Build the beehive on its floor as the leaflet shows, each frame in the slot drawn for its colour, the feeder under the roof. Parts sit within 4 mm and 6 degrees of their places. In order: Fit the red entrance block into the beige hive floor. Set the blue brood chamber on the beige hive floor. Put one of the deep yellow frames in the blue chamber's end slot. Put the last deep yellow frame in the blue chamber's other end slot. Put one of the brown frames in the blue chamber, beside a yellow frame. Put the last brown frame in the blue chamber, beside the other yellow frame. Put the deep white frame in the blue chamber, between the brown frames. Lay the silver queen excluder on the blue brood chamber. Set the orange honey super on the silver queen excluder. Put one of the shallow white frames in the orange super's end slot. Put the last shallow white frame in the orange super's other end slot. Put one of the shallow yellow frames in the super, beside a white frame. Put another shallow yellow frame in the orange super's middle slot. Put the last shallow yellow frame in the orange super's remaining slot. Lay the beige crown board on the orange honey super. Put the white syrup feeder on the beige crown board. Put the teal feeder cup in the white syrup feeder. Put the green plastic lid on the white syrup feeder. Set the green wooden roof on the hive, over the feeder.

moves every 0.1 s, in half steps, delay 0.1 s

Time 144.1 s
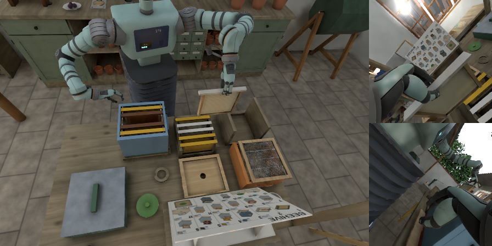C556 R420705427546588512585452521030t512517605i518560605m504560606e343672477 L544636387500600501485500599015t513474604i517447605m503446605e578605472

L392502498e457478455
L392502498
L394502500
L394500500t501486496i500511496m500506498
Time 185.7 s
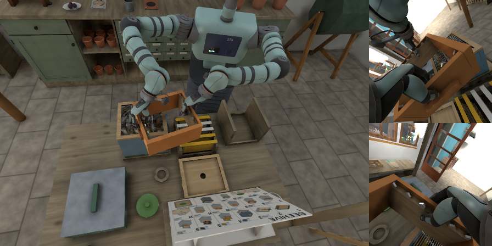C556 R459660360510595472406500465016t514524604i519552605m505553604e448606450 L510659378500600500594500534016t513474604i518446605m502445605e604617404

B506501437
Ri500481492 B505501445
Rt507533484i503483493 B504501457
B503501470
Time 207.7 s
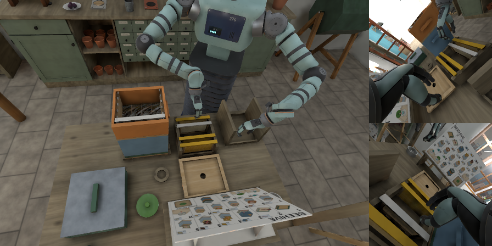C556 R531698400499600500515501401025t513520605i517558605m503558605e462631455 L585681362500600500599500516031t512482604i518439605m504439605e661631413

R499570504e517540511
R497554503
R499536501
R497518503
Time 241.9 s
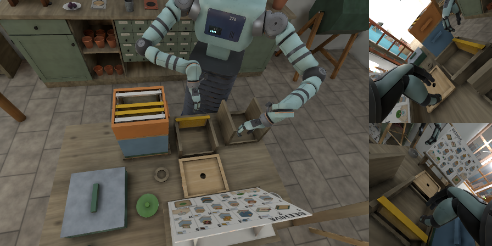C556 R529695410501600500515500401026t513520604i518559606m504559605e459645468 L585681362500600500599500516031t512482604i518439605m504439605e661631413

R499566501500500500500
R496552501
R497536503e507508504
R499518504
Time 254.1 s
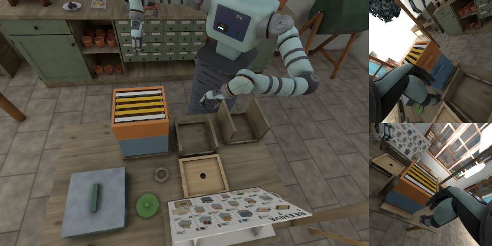C556 R456632446500600500484500401025t513521604i518558605m503558605e453608540 L540657382500600500599500486031t512482604i518439605m504439605e634621387

hold
hold
hold
R503502503 L503502503
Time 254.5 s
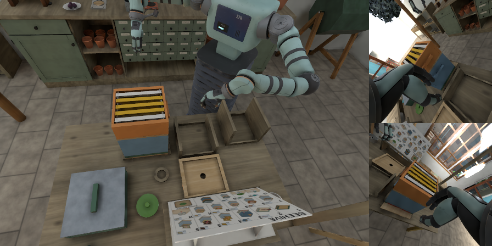C556 R456632446501600500484500401025t513521604i518558605m503558605e453608540 L539657382500600500599500486031t512482604i518439605m504439605e634621387

R503512503e499508499 L504512501e497512497
R503522500e496516499 L501524501e497524494
R501534499e494528497 L500534500e497534492
R499540499e494536497 L500540500e499540493
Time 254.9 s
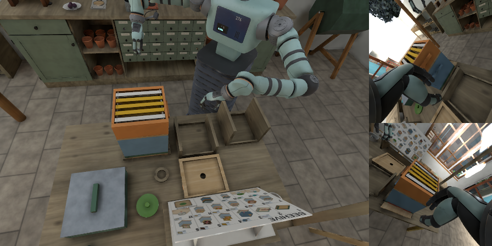C556 R456636446500600500484500401025t513521604i518558605m503558605e453609540 L540660383500600500599500486031t512482604i518439605m504439605e634624387

R500548500e494538500 L500548500e499544493
R503550503501500499500e494538500 L501550501500500500500e499546493
R503544503e494538497 L503542503e497544492
R501536501e494536497 L501536501e497540492
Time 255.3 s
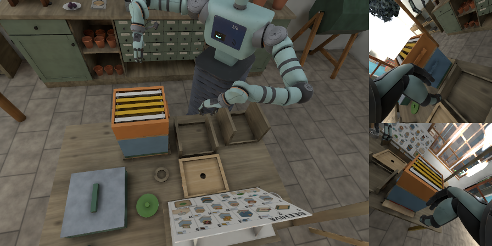C556 R456648446501600501484501401025t513521604i518558605m503558605e451619541 L539673382500600500599500486031t512482604i518439605m504439605e634635385

R501534501e494536497 L503534500e497538492
R501532501e494534497 L503534500501500499500e498536490
R501536501e494536497 L501536501e497540489
R501540501e494538497 L501540501e498542490
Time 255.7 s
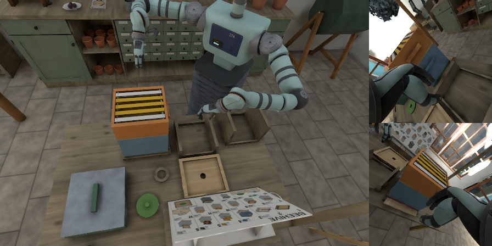C556 R456657446501600501484501401025t513521604i518558605m503558605e450627541 L540681382501600501599499486031t512482604i518439605m504439605e634644383

R501536501e494536497 L501536501e498540490
R501534501e493536496 L501536501e498538490
R503534503e493536496 L503536503e498538490
R501534501e494534497 L501534501e498538490
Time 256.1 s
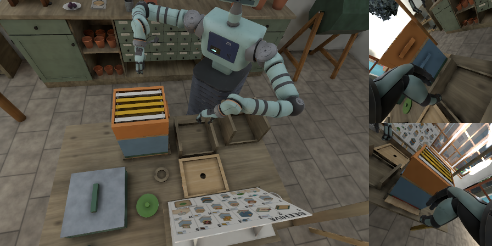C556 R456665446501600501484501401025t513521604i518558605m503558605e449633541 L539689382501600501599499486031t512482604i518439605m504439605e635650381

R501532501e493532496 L501532501e497536489
R503534503e493534496 L501534501e498538487
R501538501e493538496 L501536501e498542487
R501536501e494536497 L501534501e498540487
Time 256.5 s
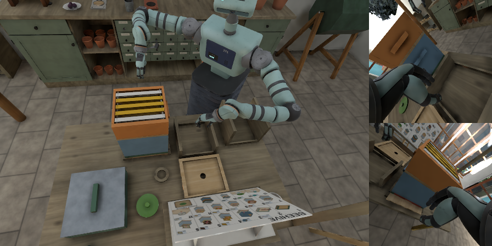C556 R456673446501600501484501401025t513521604i518558605m503558605e448640541 L540698382501600501599499486031t512482604i518439605m504439605e635658379

R503534503e494534497 L501534501e498538487
R504528504e494532497 L503530503499500501500e498536487
R503518503499500501500e494528497 L503518503e500530486
R503506503e497518497 L503506503e498518490
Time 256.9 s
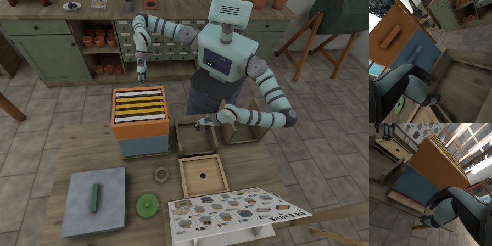C556 R456682446501600501484501401025t513521604i518558605m503558605e447648541 L540706382500600500599500486031t512482604i518439605m504439605e635668375

Le499504496
R501494504
hold
L501500501
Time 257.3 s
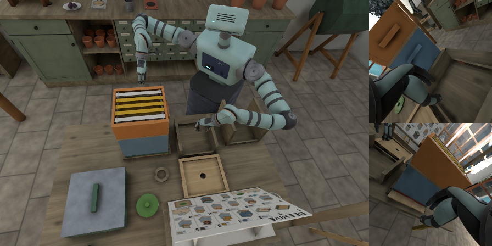C556 R456682446500600500484500401025t513521604i518558605m503558605e447648542 L540706382500600500599500486031t512482604i518439605m504439605e635668375

hold
Rt500499500i500501501
Rt500494501i500507502m500504501
Rt500484502i501517502m501513502
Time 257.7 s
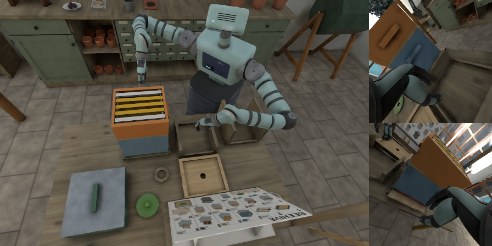C556 R456682446500600500484500401026t513520605i518559605m503558605e447648542 L540707382500600500599500486031t512482604i518439605m504439605e635668375

Rt500475500i502525499m501524501
Rt500475497i502524497m502527499
Rt500482497m502520498
hold
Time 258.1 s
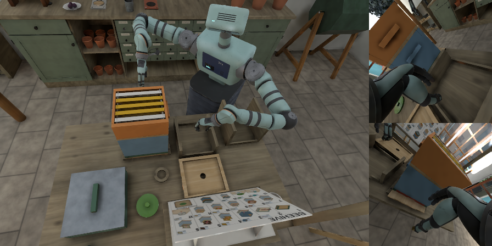C556 R456682446500600500484500401076t513496605i520585605m505583606e447648542 L540707382500600500599500486031t512482604i518439605m504439605e635668375

hold
hold
R503472500497498500500t500506501i500496501m500498500 L521498487
R504442499t500511501i500489501m500492500 L542500468
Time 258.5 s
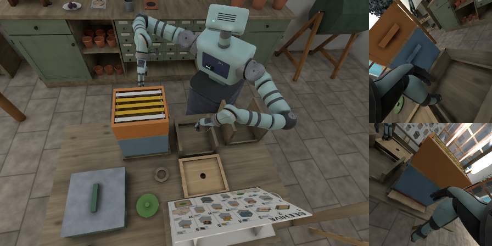C556 R456681446501600500484500401081t512489603i520589604m506589605e447647541 L540707382500600500599500486031t512482604i518439605m504439605e637667375

R511420494496498501500t500516501i500485501m500487500 L562506454
R518406484496496501500t500513500i500487500m500488500 L574516444
R529404470493494501500t500512500i500488500m500488500 L581522440
R541412459492492500500t500513500i500488500m500488500 L584526437500500500500
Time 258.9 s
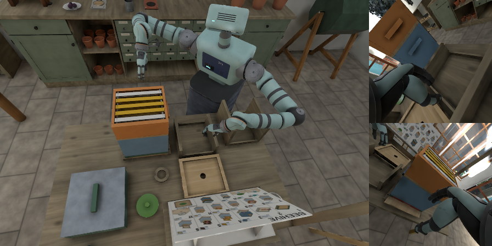C556 R459663443500600497487497401057t512505604i520574605m506576605e445645534 L554709371500600500599500486031t512482604i518439605m504439605e650663381

R552430444493494501500t500508500i500489500m500488500 L583528435
R563450433493494501500t500506500i500495500m500495500 L583528435
R570470426492494500500t500503500i500497500m500495500 L584528437
R571488421492494500500t500502500m500499500 L583528438
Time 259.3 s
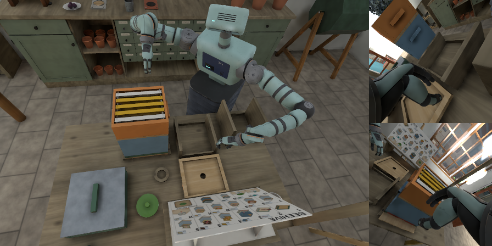C556 R469651432500600492491492401037t512515604i520563605m506565605e444643518 L570715359499600501599501486031t512482604i518439605m504439605e657660386

R574502421493496501500t501506499i500496499m500496499 L581528440
R573510423493496501500t501500500i500499500m500499500 L583528438
R571514421492494500500t500505499i500497499m500497499 L583528438
R571518421493496499500t500498501i500501501m500499501 L581528440
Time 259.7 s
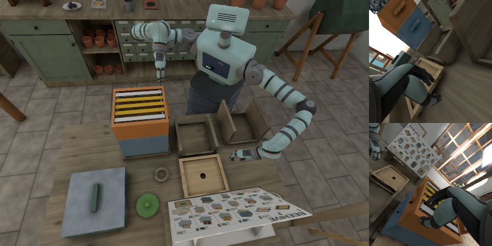C556 R485650414499599488495488401030t513519604i520560605m506562605e447642497 L589722344499600501599501486031t512482604i518439605m504439605e661661389

R570518423493496499500t500499500e536524409 L579528442
R570518423492496500500e541522415 L576528445
R570518423493496499500t500499500i500501500e547520420 L566528450
R570516426493496499500 L555524458
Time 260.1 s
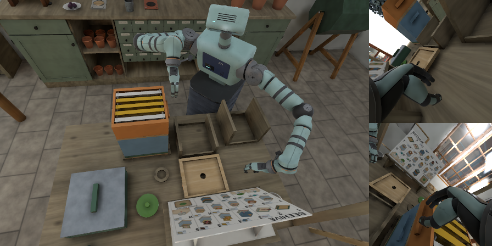C556 R503655393500599483499483401031t513518604i520561606m506561606e458644472 L609729329499600501599501486031t512482604i518439605m504439605e659670388

R568520424492494500500 L539522471e473546490
R567524423492494500500 L525520483e476544493
R567532426490496499500 L513512493e483526495
R564542429490496499500 Le490510496
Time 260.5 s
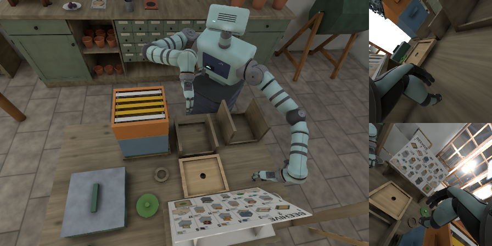C556 R519660376500598480503480402032t513517604i520562605m506561606e472648457 L617735323499600501599501486031t512482604i518439605m504439605e655677386

R559554434490494499500
R553566443490494499500
R545580451490494499500
R535590459490494499500
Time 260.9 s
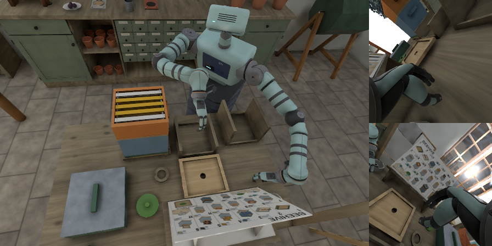C556 R531670363501597475506475403032t513517604i520562605m506561606e481654450 L617735323500600500599500486031t512482604i518439605m504439605e655677386

R525598469491496497500
R517604480493496499500
R510608490493494499500
R503610497493494499500e506566511
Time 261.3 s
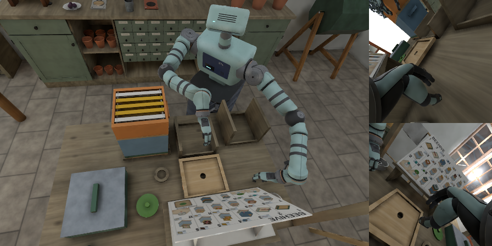C556 R538695354503595470510470405032t513517604i520562605m506561606e489672448 L617735323500600500599500486031t512482604i518439605m504439605e655677386

R500606503493496499500e506562514
R499602504493496499500e510562515
R499592504e514554514
R499576504496498499500e514544511
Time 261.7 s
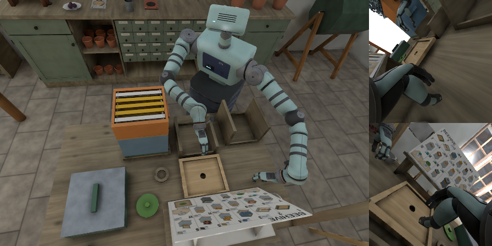C556 R539718354505594466513466407032t513517604i520562605m506561606e490685451 L617735323500600500599500486031t512482604i518439605m504439605e655677386

R499558504
R500540503497498500500
R500520503
R499504504
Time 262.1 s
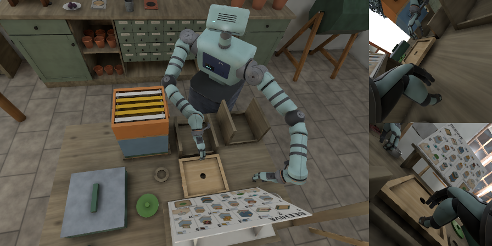C556 R539730354505593464514464408032t513517604i520562605m506561606e492690453 L617735323500600500599500486031t512482604i518439605m504439605e655677386

hold
hold
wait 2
L499494504
R499494504
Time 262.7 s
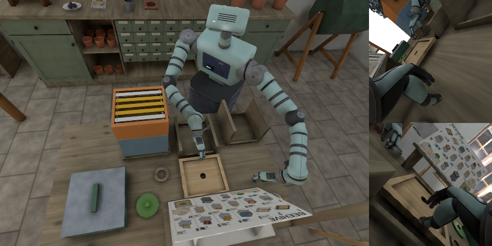C556 R538731354505593464514464408032t513517604i520562605m506561606e492690453 L617735323500600501599500486031t512482604i518439605m504439605e655677386

hold
L499496504
hold
hold
R500518506
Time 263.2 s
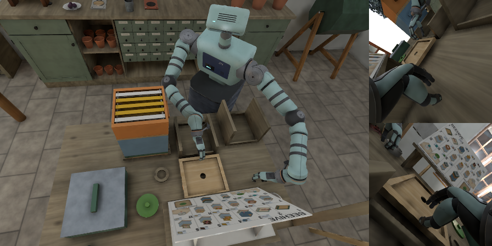C556 R538731354505593464514464408032t513517604i520562605m506561606e492690453 L616735323500600500599500486031t512482604i518439605m504439605e655677386

R499536507
R500536506
R501528504
R500514503
